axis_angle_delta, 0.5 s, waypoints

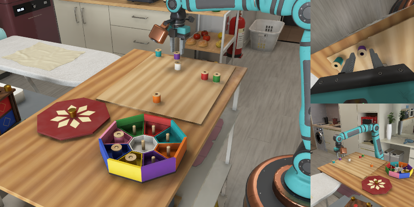R 717 -186 52, 0 0 -100, -96 27 0, 43. Base. Camera 288 1107 579, 34 -79 -52, -93 -38 -2

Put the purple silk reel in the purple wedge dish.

position: 0.1 0.0 -0.9; rotation: -0.94 -0.34 -0.09 0.1
base: 0.0 0.0 0.0
